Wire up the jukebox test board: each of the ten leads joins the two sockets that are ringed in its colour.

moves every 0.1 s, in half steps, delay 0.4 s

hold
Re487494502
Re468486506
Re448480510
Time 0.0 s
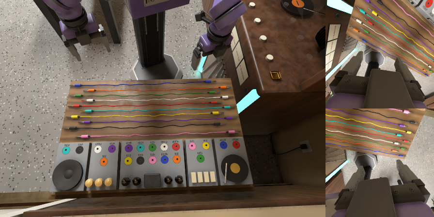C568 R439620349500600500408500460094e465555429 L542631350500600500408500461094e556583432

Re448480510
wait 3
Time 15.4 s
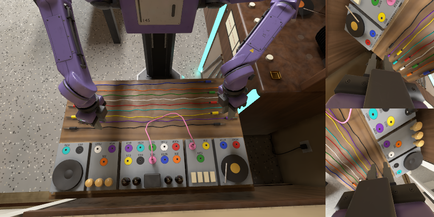C568 R436656297487598485482483403022e428567380 L571657310529593476465534587022e600582389

R442624527519490557500 L525610515539518460500e435566430
R467602516510494533500 L512588508522510478500e459556453
R484574510505496516500 L506560508e479538474
R494544506 L503534505503502497500e492524487
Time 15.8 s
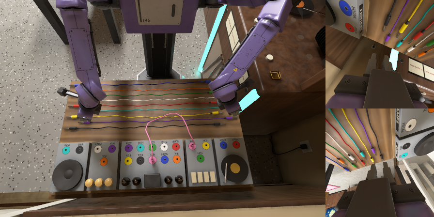C568 R416671307445583494500493400022e443574374 L582673317560580498488512599022e588588376

hold
L500506500
hold
hold
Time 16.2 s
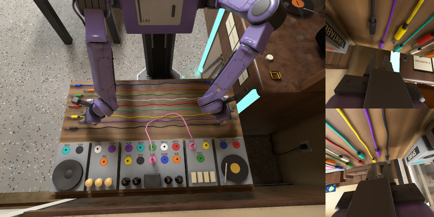C568 R410687310430571497504500400022e450585367 L585687318570571504494500600022e583596370

hold
R499518497 L501518498500502500500
R500534494500498500500 L499536496
R500544494 L499544496
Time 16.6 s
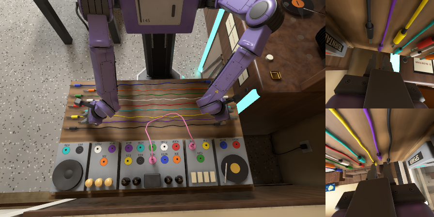C568 R410688310429571497505500400022e451586367 L585688318571571504495500600022e583596370

R500540494 L499538496
R501528498 L500526500
R500516500 L500516500
hold
hold
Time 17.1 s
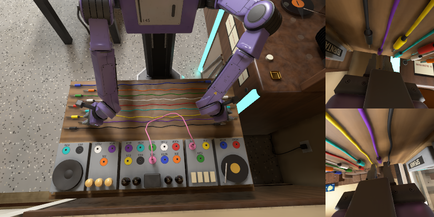C568 R410693309429571497505501400022e451591365 L585693318571571503495500600022e581600368

R500502500
R500502500500500500478 L500502500500500500478
hold
hold
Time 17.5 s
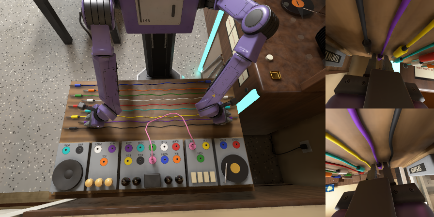C568 R410696309429571496506500400022e451592364 L585696318571571503495500600022e581601368

hold
hold
hold
R499482504 L499482504
